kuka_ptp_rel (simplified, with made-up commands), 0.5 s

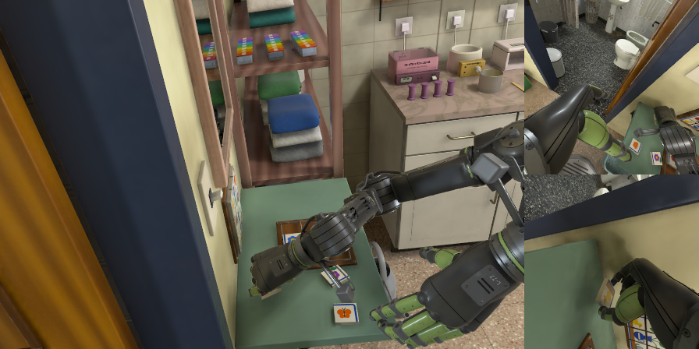R joints 52 31 -51 104 13 -93 14, 573 -212 56, 19 -55 -81, 95 32 0, 27, tips 15 17 124, 15 74 125, 7 43 66, -10 41 58, -22 41 53. L joints 108 39 -71 136 76 -94 155, 390 40 285, 29 -69 -66, -77 -58 27, 96, tips 15 12 123, 21 -106 124, 4 -106 125, -13 -107 122, -28 -104 102. Torso joints 397. Base. Camera 574 415 738, -3 -84 -54, -99 12 -12

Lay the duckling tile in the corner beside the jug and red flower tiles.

R: PTP_REL {A1 -9.09, A2 22.90, A3 6.48, A4 13.85, A5 26.18, A6 29.30, A7 -24.41}
R: GRIP(12.1)
R: SET_middle({middle_x 0.0, middle_y 1.1, middle_z -3.2})
R: SET_ring({ring_x 0.1, ring_y 0.1, ring_z -1.5})
R: SET_little({little_x -0.5, little_y 1.3, little_z -2.0})
L: PTP_REL {A1 -0.08, A2 0.09, A3 -0.03, A4 -0.06, A5 -0.06, A6 0.08, A7 -0.13}
